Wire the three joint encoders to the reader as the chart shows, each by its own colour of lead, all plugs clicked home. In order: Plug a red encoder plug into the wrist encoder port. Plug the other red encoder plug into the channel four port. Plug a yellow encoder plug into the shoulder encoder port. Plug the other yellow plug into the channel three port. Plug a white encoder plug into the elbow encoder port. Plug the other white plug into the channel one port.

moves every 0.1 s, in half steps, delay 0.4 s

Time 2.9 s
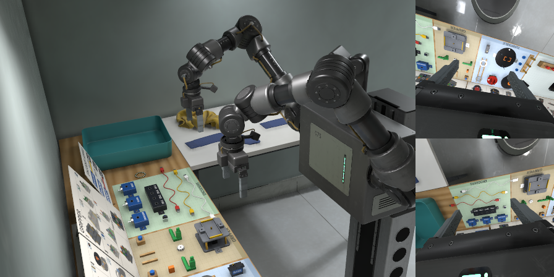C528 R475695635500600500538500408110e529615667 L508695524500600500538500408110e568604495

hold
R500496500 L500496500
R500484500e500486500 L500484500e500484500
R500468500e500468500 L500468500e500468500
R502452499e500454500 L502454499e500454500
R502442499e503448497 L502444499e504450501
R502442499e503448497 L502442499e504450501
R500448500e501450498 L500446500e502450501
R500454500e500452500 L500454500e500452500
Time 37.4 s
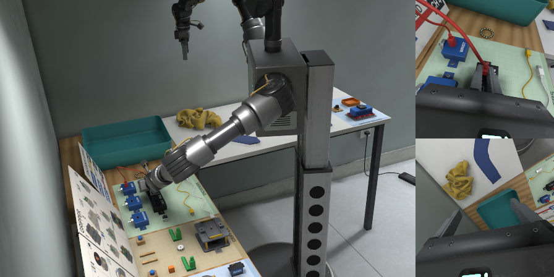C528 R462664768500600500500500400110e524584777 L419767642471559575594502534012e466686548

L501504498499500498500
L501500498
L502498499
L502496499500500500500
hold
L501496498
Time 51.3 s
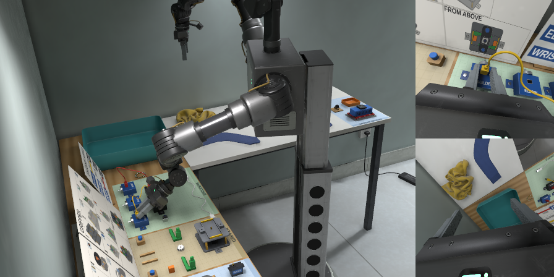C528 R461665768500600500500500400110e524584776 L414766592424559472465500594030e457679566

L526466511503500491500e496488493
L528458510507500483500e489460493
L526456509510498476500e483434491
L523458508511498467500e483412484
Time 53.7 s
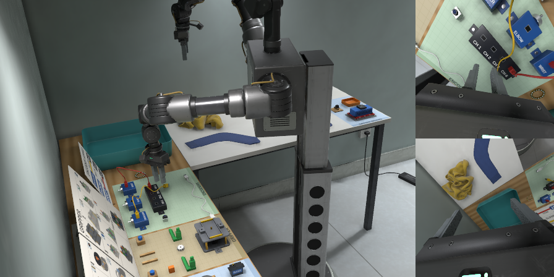C528 R461665768500600500500500400110e524584776 L433754631509599491420513559027e452657589

L503528551511476480500e539544593
L499514532e524526553
hold
hold
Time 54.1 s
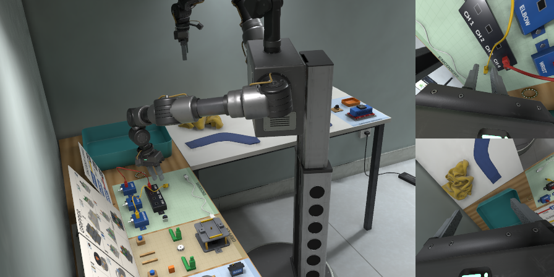C528 R461665768500600500500500400110e524584776 L431759643527596503413523544027e455665605

L499500498
hold
hold
L509514502507498496500e494510487
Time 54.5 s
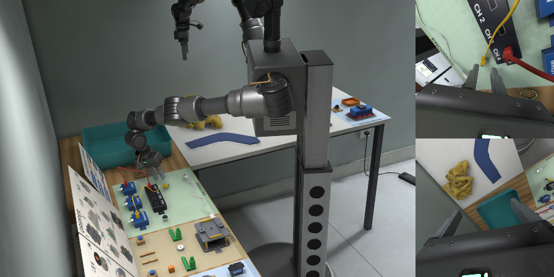C528 R461665768500600500500500400110e524584777 L431762650535593510411529536027e461671617

L516526504512496492500e494516473
L520536502515494489500e496526472
L518534503514496492500e499528482
L515534502508498493500e505526490
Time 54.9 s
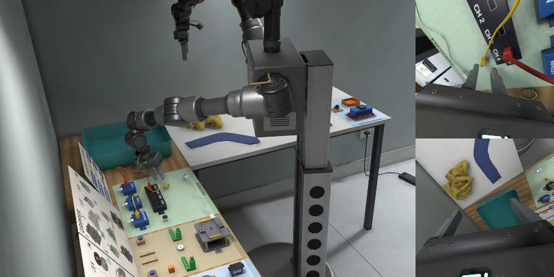C528 R461665768500600500500500400110e524584777 L431763650534593510411529536027e460671617

L511530501e505520496
L508520498502500499500e504516499
L504512499e504512499
Le501504498
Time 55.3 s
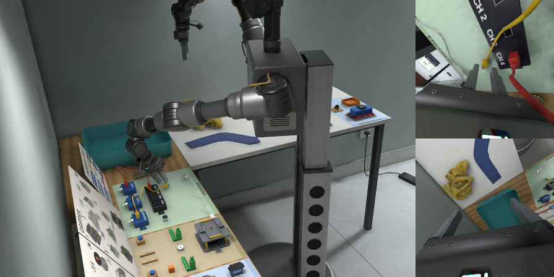C528 R461665768500600500500500400110e524584777 L434768650539590519412531536027e460675613

hold
L501502498
L501502498500500500473
hold
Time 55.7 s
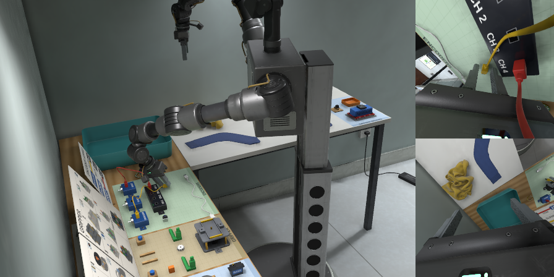C528 R461665768500600500500500400110e524584776 L436772650540589521412531537027e461679612

hold
hold
hold
hold
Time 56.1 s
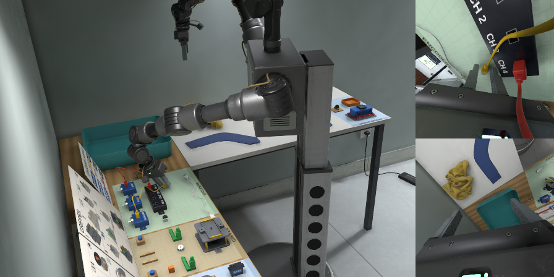C528 R462665768500600500500500400110e524584777 L436773650540589521412531537027e461678612

hold
hold
L499476498502508506500
L496452495502518514500
L491442492504528520500
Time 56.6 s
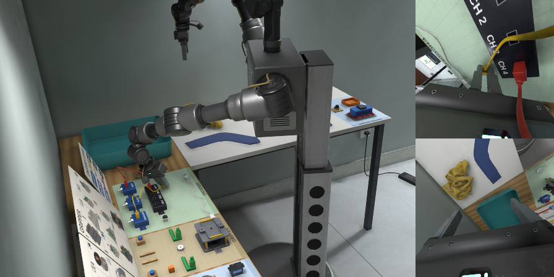C528 R461665768500600500500500400110e524584777 L436773650540589521412531537012e461679612

L495452489506532521500
L494466487506534521500
L493476485507534523500
L491482484507534523500
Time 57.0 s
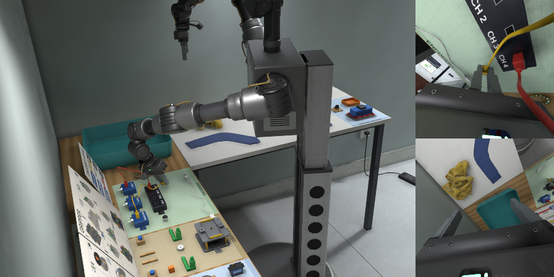C528 R461665768500600500500500400110e524584777 L435768650536591519413525543012e458675607

L491484484508534525500
L491482484508534525500
L491482484506536525500
L492482486506536525500
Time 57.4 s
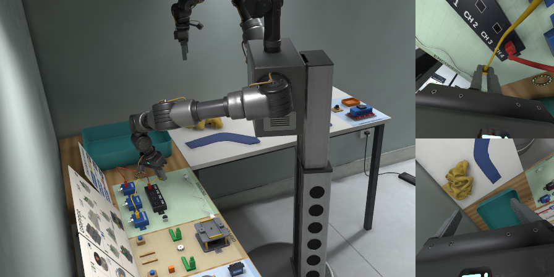C528 R461665768500600500500500400110e524584777 L434761647527595516423511562012e454666597

L492484486506534525500
L491484484508534525500
L492482486508534525500
L490482486508534525500
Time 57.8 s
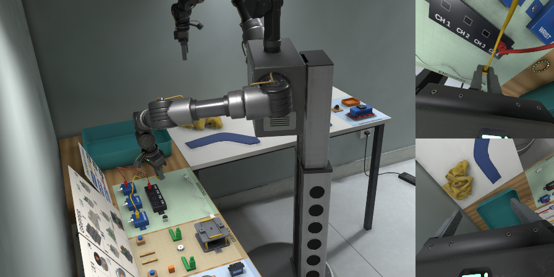C528 R461665768500600500500500400110e524584777 L432758644514598515439497579012e452661589

L492482486505536524500e500470471
L492484486506536525500
L492486488506536525500
L492492488508534525500
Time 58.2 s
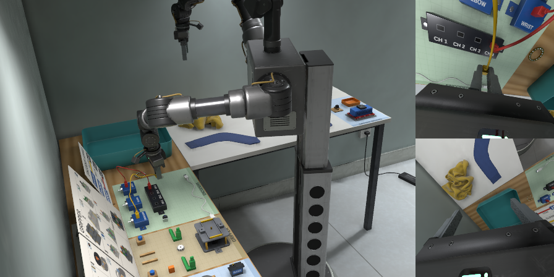C528 R461665768500600500500500400110e524584777 L431755642502598518459484590012e451656581

L490494488508534525500
L492498488508534525500
L493500490508536525500
L495500489506536525500
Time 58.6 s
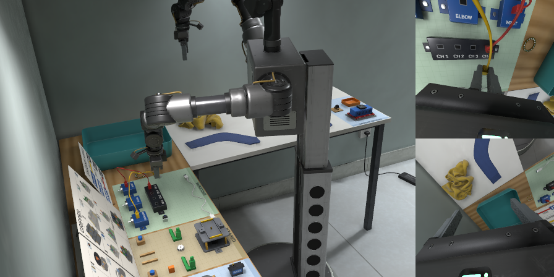C528 R461665768500600500500500400110e524584777 L429752639490597523485476596012e452651575

L493500490506536525500
Re500502500 L495500489508534525500e511516453
L495500489508534525500e513524446
L495500489508534525500e514524450
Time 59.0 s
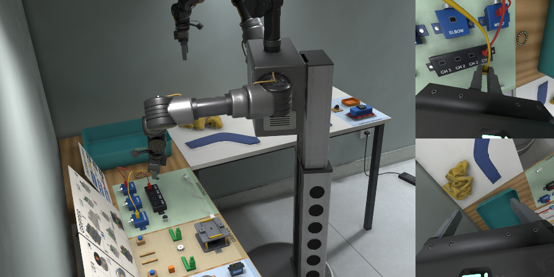C528 R461665768500600500500500400110e524584777 L427752637481593530512471595012e452650568

L493498490506536525500e513516454
L493498490508536525500e516520456
L495498491508536525500e521532446
L497500490508534525500e522538449
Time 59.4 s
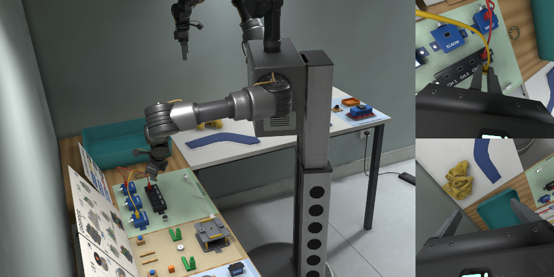C528 R461665768500600500500500400110e524584777 L426752635474588540538472588012e454653559

L497500489508534525500
L497498489508536525500
L497498490506536525500e520524463
L495498491506534525500e522528462
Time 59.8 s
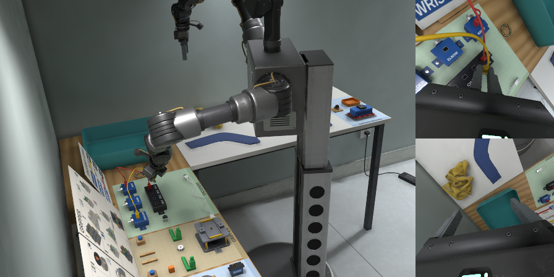C528 R461665768500600500500500400110e524584777 L425751633470581550561476575012e457657550

L497500490506534525500e521528466
L495502491507532523500
L498508494506530521500
L496518499505524515500
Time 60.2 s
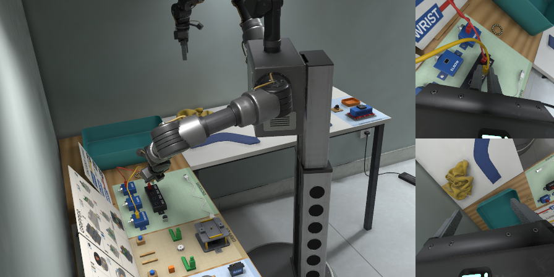C528 R461665768500600500500500400110e524584777 L424751631470574560580485558012e461661542

L495528506503518511500
L494538514
L496544514501504504500
L497530511
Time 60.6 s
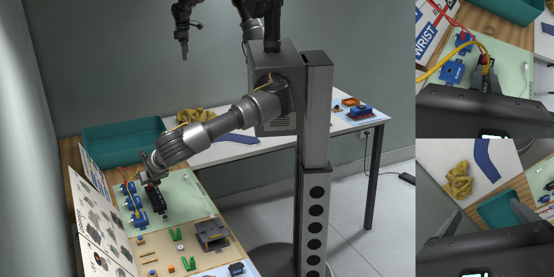C528 R461665768500600500500500400110e524584777 L424752630473568569592496540012e464666538

L499514504
hold
hold
hold
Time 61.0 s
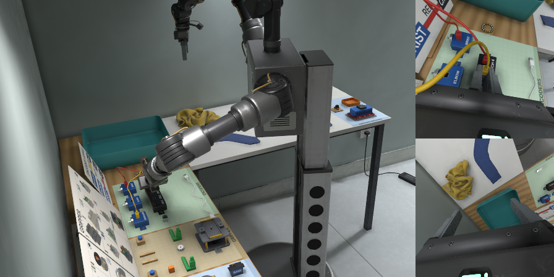C528 R461665768500600500500500400110e524584777 L423759632475566571594499534012e464672540

L501508502498500499500
L501516502496500499500
L502518501
L502514499
L500510500
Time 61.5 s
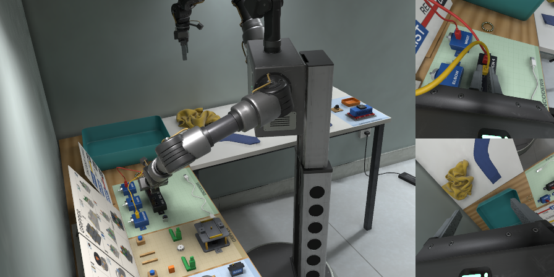C528 R461665768500600500500500400110e524584777 L423760632474566571594500534012e464673541

L500510500
L500508500
L502508499
hold
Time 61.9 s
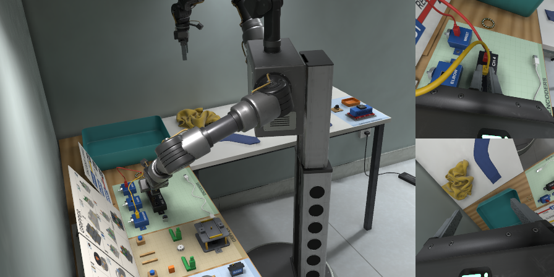C528 R461665768500600500500500400110e524584777 L423763633475567570594500534012e463675543

L500506500
hold
hold
hold
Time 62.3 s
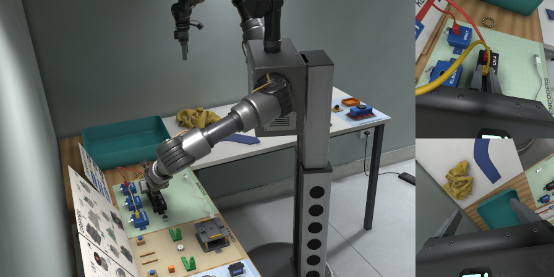C528 R462665768500600500500500400110e524584777 L423765633474567570594500534012e464676543

L500510500498500499500
L500516500
L501522502
L501522502498500499500
L499526502
L499530502495500497500
L499522502
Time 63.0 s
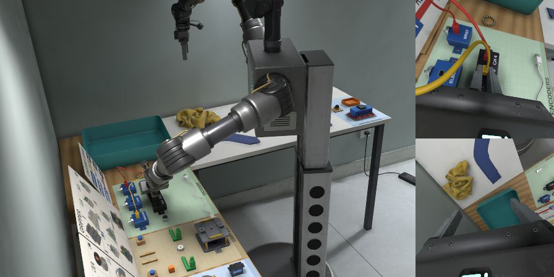C528 R462665768500600500500500400110e524584777 L423766633475567570594500534012e464676544

L499522502
hold
hold
L500512500498500499500
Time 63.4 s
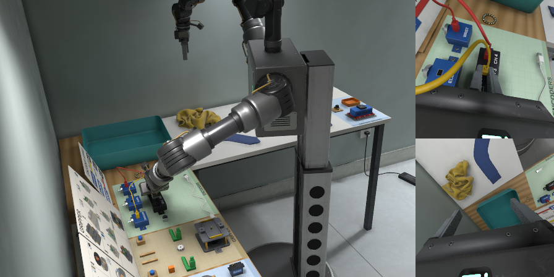C528 R462664768500600500500500400110e524584777 L423767633475567570594500534012e464678544

L500504500500500500500
L500500500
L500496500
hold
hold
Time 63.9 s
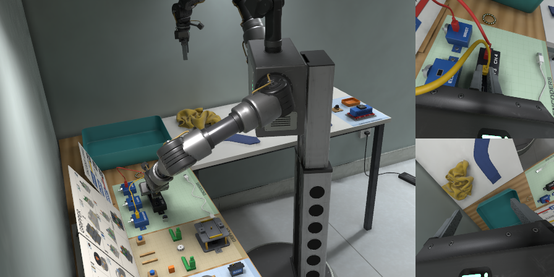C528 R462665768500600500500500400110e524584777 L423767633475567570594500534012e464678544

L499496498
hold
hold
L499496498500498500518
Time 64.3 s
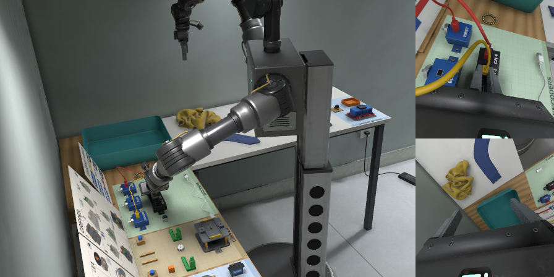C528 R461665768500600500500500400110e524584777 L423767633475567569594500534012e464677544

L500496500
hold
hold
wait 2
L502494493
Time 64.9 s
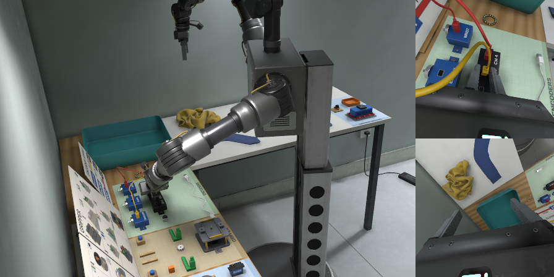C528 R461665768500600500500500400110e524584777 L422766633474567569594500535029e464677544

L507480483498502499500
L510466476491502497500
L509460474484500494500e495450483
L508460477477500492500e490446495
L508462479472500490500
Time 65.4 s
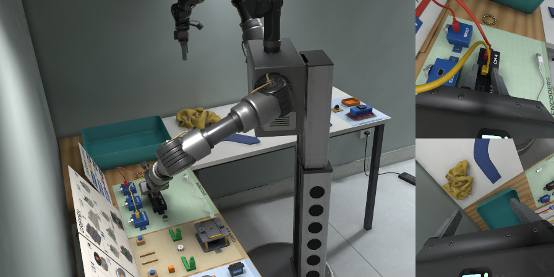C528 R461665768500600500500500400110e524584777 L423766632475568569594500535030e464677543

L509460481467500487500
L509462481464500486500
L512468492473496485510
L519482513490486482500
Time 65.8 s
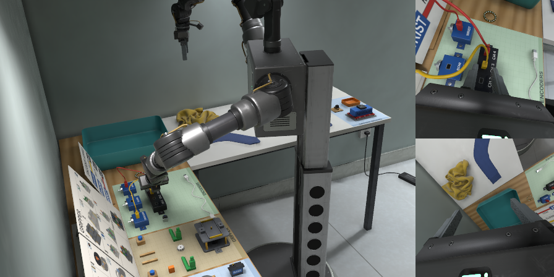C528 R461665768500600500500500400110e524584777 L424759627477576561594500534030e463669540

L531496541510470476500
L542498563522456470500
L552498574526446463500
L553494578529442458500
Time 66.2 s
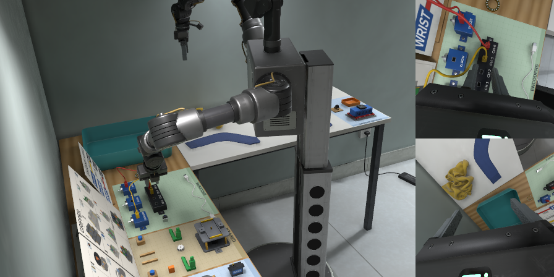C528 R461665768500600500500500400110e524584777 L426752625484587546593499536034e459656546

L550492575528440456500e503544510
L549490571528440454500
L544490564528440454500
L543492560527438450500
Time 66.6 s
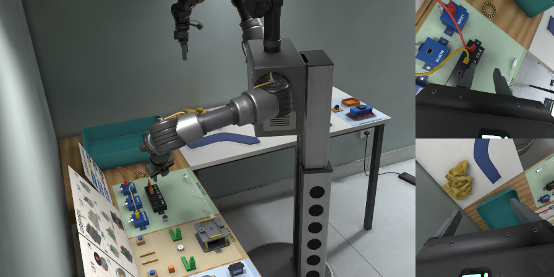C528 R461665768500600500500500400110e524584777 L434751636487584553576474559040e458660548

L540492555526438448500
L537492552526438446500
L533496546526436446500
L529500541525434444500e518554503
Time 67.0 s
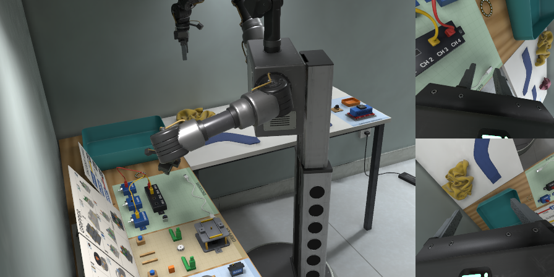C528 R461665768500600500500500400110e524584777 L443750650489577563536444575040e459669549

L525504534524436442500
L524508530524436441500
L523514527524434441500
L519520521523434439500
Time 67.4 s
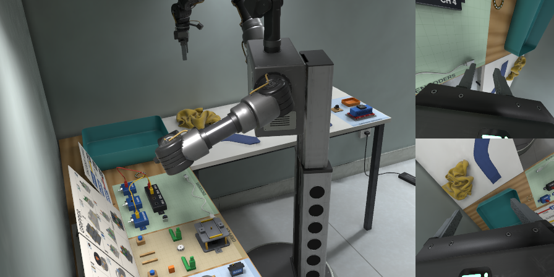C528 R461665768500600500500500400110e524584777 L450749659487570570482429568040e462680550

L515528516523434439500
L512534511523432437500e539564503
L512540505523432437500e540562502
L508544500520430435500
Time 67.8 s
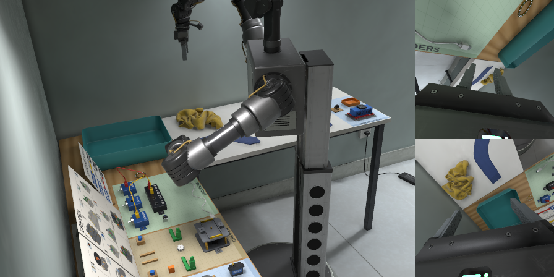C528 R461665768500600500500500400110e524584777 L455750665482565574432438539040e466691551

L507542496518436442500
L507536494515448454500
L505526494510466470500
hold
